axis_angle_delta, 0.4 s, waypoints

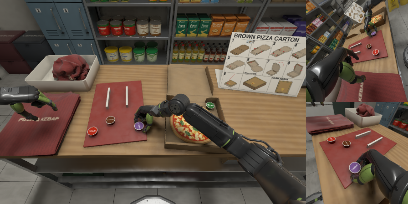R 440 59 25, -32 39 -86, 77 64 0, 28, tips 15 17 124, 15 77 125, 6 43 74, -10 40 65, -21 39 59. L 421 405 156, 9 -16 -98, -50 85 -18, 39, tips 18 -8 124, 21 -81 126, 7 -44 74, -10 -41 66, -21 -39 60. Base. Head 0 49. Camera 100 2 577, 66 0 -75, 0 -100 0

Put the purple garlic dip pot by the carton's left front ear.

right position: 0.0 0.0 0.0; gripper: 1.8; thumb: 0.0 0.6 0.0; index: 0.0 -0.9 0.0; middle: 0.0 0.0 0.0; ring: 0.0 0.0 0.0; little: -0.1 0.0 0.0
left position: 0.0 0.0 0.0; gripper: 4.0; thumb: 0.0 0.0 0.0; middle: 0.0 0.0 0.0; little: 0.0 0.0 0.0
base: 0.0 0.0 0.0
head: 0.1 -0.1
